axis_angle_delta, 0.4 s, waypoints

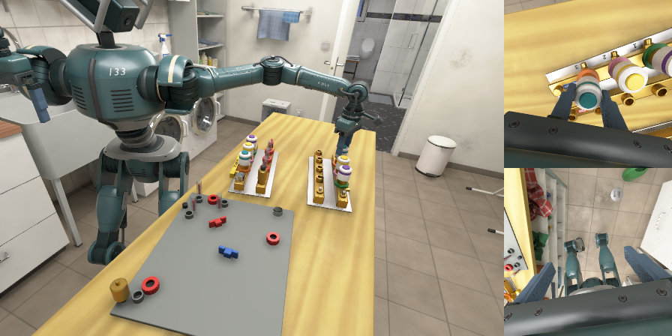R 347 -63 1152, 0 0 -100, 0 -100 0, 110. L 16 785 965, 0 0 -100, 74 -67 0, 39. Base. Camera 870 473 1383, -85 -1 -52, -5 100 6

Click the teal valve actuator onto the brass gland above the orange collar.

right position: 0.0 0.0 0.0
left position: 0.0 0.0 -0.9; rotation: 0.13 -0.50 0.85 0.1; gripper: 0.0
base: 0.0 0.0 0.0
